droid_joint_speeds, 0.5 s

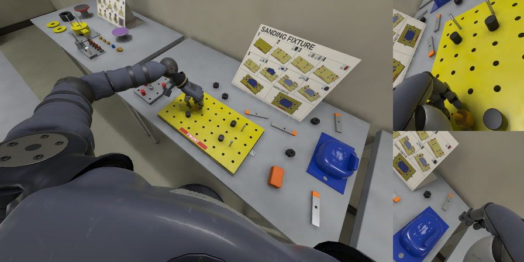R joints 82 111 -58 124 94 -73 21, 361 -469 318, 0 0 -100, 100 -8 0, 96, tips 15 -12 123, 21 106 124, 4 106 125, -13 107 122, -28 104 102. L joints 58 52 -71 94 97 -58 -49, 510 184 47, 0 0 -100, -17 98 0, 19, tips 15 -23 124, 15 -70 126, 6 -43 73, -10 -41 64, -22 -40 56. Torso joints 737. Base. Head 21 61. Camera 111 23 580, 45 17 -88, 36 -93 0

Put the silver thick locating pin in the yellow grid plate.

[0.00, 0.00, 0.00, 0.00, 0.00, 0.00, 0.00, 0.00, 0.000, 0.000, 0.000, 0.000, 0.000, 0.000, 0.000, 0.000, 0.000, 0.000, 0.000, 0.000, 0.000, 0.000, 0.000, 0.07, 0.03, 0.04, 0.06, 0.02, -0.08, 0.07, 0.81, 0.000, 0.000, 0.000, 0.000, 0.000, 0.000, 0.000, 0.000, 0.004, 0.000, 0.002, 0.003, 0.002, 0.000, 0.005, 0.000, 0.000, 0.000, 0.000, 0.00, 0.00]
